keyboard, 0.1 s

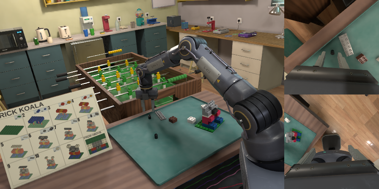R 642 263 868, 0 100 0, 96 0 -28, 110. L -24 583 1088, 0 100 -1, 98 0 -22, 40. Base. Camera 642, -4 41 91, 100 10 0

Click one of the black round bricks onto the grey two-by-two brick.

L> f3 s1
